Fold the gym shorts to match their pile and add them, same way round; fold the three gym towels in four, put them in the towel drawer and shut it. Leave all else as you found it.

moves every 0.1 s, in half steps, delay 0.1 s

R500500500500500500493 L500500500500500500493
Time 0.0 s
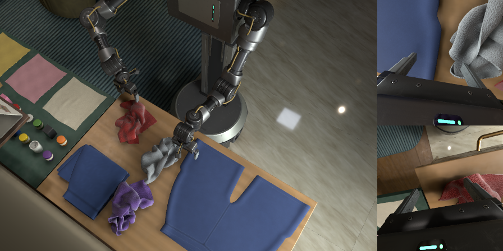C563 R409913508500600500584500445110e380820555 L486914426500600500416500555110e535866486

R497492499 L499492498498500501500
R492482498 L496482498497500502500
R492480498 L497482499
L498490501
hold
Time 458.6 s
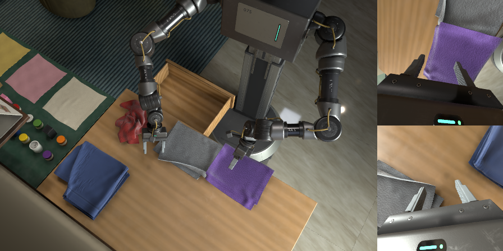C563 R448898420488590457402484493072e444804503 L538890405466587465533546583073e622818408

R497512506497524495500 L470502542511464512500
R497512508497526495500 L470504542511464512500
R497510508498524496500 L470502538511464512500e454518519
R499510507498524496500 L468504539511464512500
R497510506497520495500 L467504537509466513500
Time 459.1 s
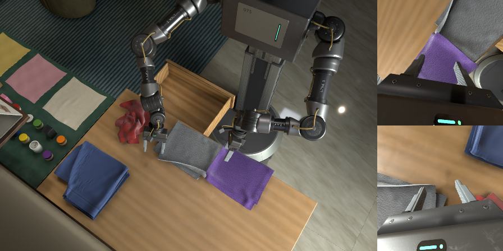C563 R448901422483589458402488514072e445808503 L531891415467587463503540592073e611824413

R499512507497518495500 L466504538508466516500
R497510506496516497500 L466506535508464516500
R498512505496516497500 L466506535510464515500
R498514505496516497500 L466508535510464515500
R501514506498516496500 L466510535510464515500
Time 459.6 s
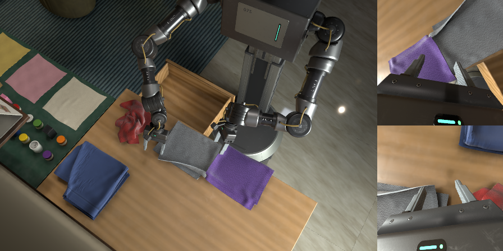C563 R447904423480589458405492530072e445811505 L522893425468586460465528589073e600832422

R500512504498516496500 L466512535510466515500
R498514505496516497500 L466512534508466516500
R498516505496516497500 L466512534508466516500
R500516504495516496500 L466514534508466516500e468520539
R500514504497516495500 L466514534508466516500e467516537
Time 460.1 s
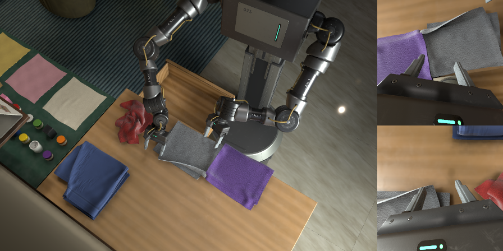C563 R447908424477588459410496543072e447815506 L514896433469585458438516577073e591839432

R499516507498516496500 L465514532510466515500e472516537
R499514503496514497500 L467512528509468513500e475514535
R501514502496512497500 L471512526507472514500
R501512502499510498500 L479510520506478511500
R501508502499508498500 L485508515504484507500
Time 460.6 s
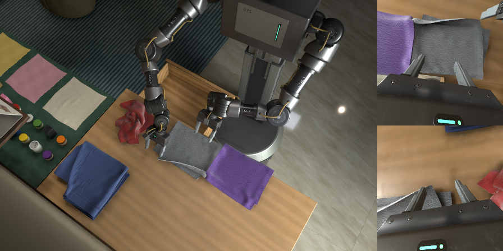C563 R447912425474588460415500553072e448819506 L506900440471585456419502558073e585842440

L490502507502492504500
hold
L500500500501500502500
hold
hold
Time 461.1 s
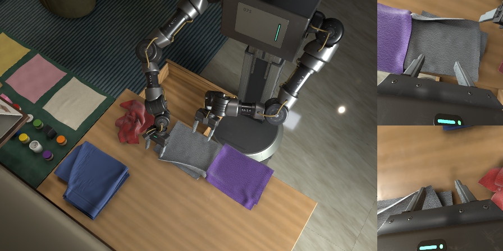C563 R447912426474588460416500555072e449819506 L504900441470585456417500555073e585842441

R500504500
R499508498
R501514497
R500516496
R498520496
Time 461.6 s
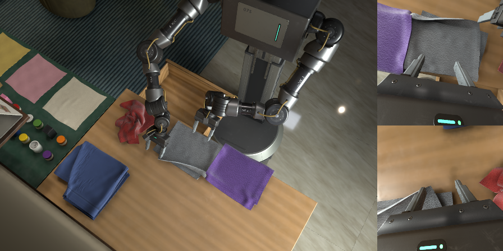C563 R446915425474588460416500555072e450820505 L504900441470585456417500555073e585842441

R499522498
R502522499
R500518500501500502500
R499514498
R500510500
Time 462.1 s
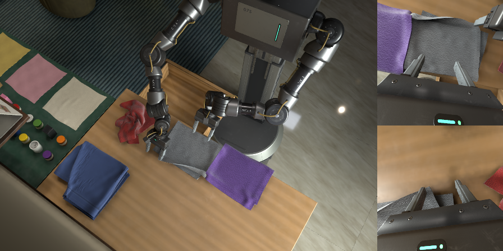C563 R446920424474588461416499555072e453823504 L504900441470585456417500555073e585842441

R501506502
hold
hold
R499504503
R497504506
R491504509
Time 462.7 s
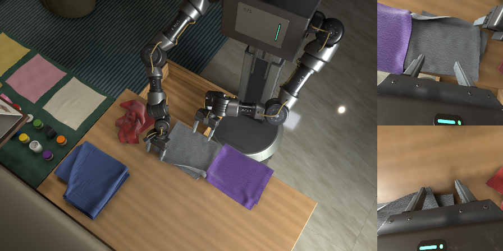C563 R446920425474588460416500555072e453823504 L505900441470585456417500555073e585842441

R489504513
R485504515
R483504515
R483504515
R487504514
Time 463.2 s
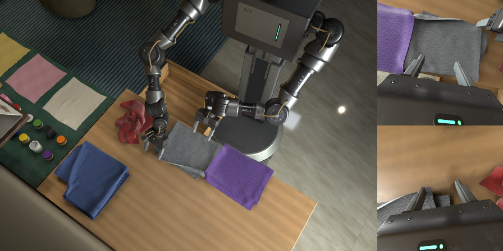C563 R443920427474588460416500555072e451823507 L505900441470585456417500555073e585842441

R489504510
R491504509
R492504506
hold
hold
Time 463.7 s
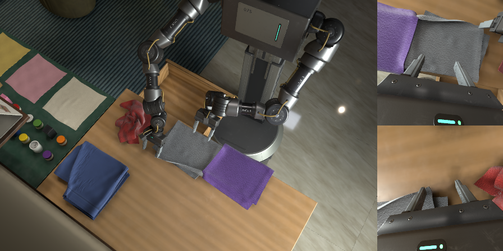C563 R441920428474588460416500555072e450823508 L505900441470585456417500555073e585842441

hold
R497492504
R497478504503500501500
R498462501504500498500
R504454500504500498500
R520452494504500498500
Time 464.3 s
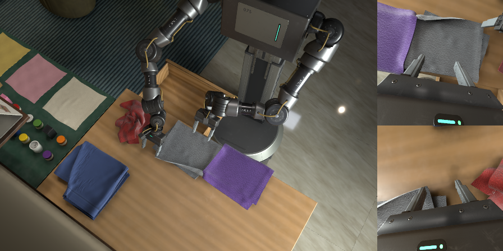C563 R441915429475589461416500555072e447819509 L504900441470585456417500555073e585842441

R540458491504500498500
R561462482504500498500
R570472479504500498500
R575482479504500498500
R571492481504500498500e531498459
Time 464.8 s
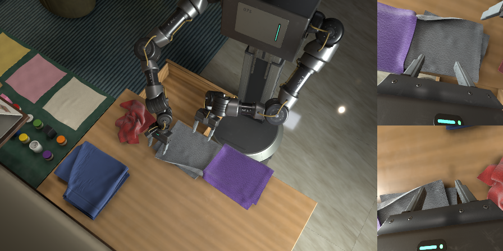C563 R454905425476590464416500555072e450816503 L504900441470585456417500555073e585842441

R568498483505500497500
R564502485505500497500
R563504488505502497500
R558506490
R545504490504500498500
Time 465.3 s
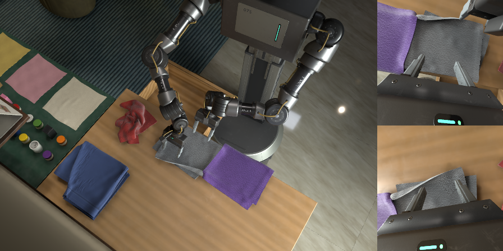C563 R473905421478592468417499555072e459817493 L505900441470585456417500555073e585842441

R533504494
R516502496
R506502499
hold
hold
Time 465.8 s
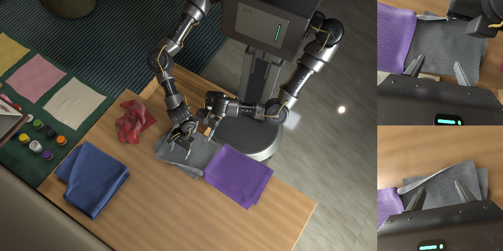C563 R477906420478593469417499555072e462818491 L504900441470585456417500555073e585842441

R503500501 L496504502
R503502501 L490510503
R504506500499500498500 L484518504
R505510502 L479524504
R507514501 L479528502
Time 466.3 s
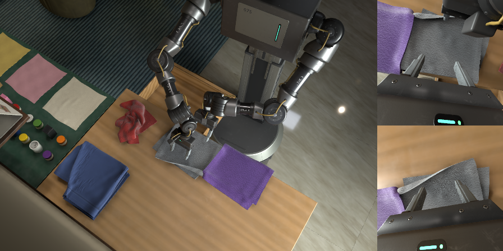C563 R478907420479593468417500555072e462819491 L502904442471585455417500555073e582840441

R507518501 L481532503
R507522501 L484534504e477486507
R505524502 L486534503500500500500
R504526500 L488534504
R503530501 L492536506
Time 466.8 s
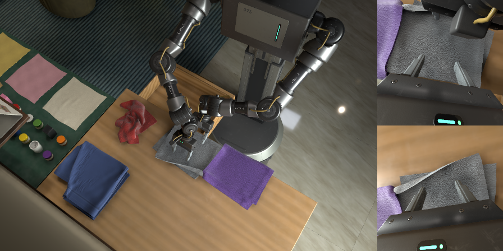C563 R480913420479593469417500555072e465822491 L497913442471585455416500555073e577838443

R504532500 L496532505
R504532503 L498530501
R503526501 L498524501
R500518500 L499516503
L501508502500500500497
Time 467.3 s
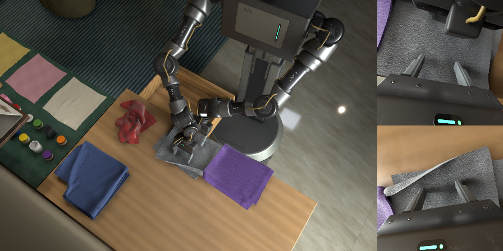C563 R480920420479593468417500555072e468825491 L496919443471584455416500555073e575838446

hold
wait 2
R500506500
hold
L500506500502500499503
hold
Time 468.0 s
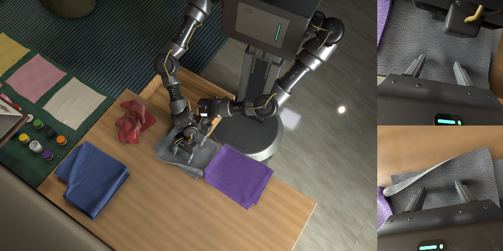C563 R480920420479592468417500555072e468825491 L496919443471584455416500555071e575838446

hold
L502506499502500499497
R500506500501500497500
R500506500501500497491 L502506499501500497491
R502506499 L504506498
